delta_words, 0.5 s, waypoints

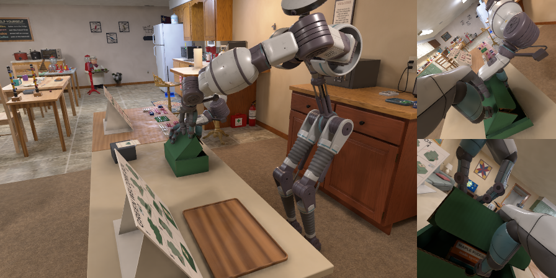R -132 484 1256, -40 91 -13, -87 -42 -27, 99, tips 20 -3 153, 30 116 155, 6 116 155. L -98 395 1162, -5 100 8, 38 9 -92, 24, tips 21 -35 153, 29 -80 154, 6 -80 154. Base. Camera 586, -1 35 94, 100 2 0

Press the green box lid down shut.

R right 6 down 3 away 2 tipaway 1 cw 1 tipright 2 close 7t501506501i500500500m500498500 L right 18 down 19 away 6 tipaway 0 close 1t500500500i501500500 B500500500
